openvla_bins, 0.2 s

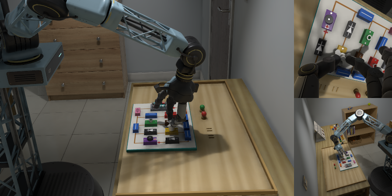R 95 78 1265, -18 83 53, -29 -56 78, 11, tips 0 -18 175, 30 95 176, 0 16 177, -30 95 176. Base. Camera 708, -6 -90 -43

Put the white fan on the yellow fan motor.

128 127 128 128 128 128 26 128 125 128 128 128 128 128 131 128 128 128 128 128 128 128
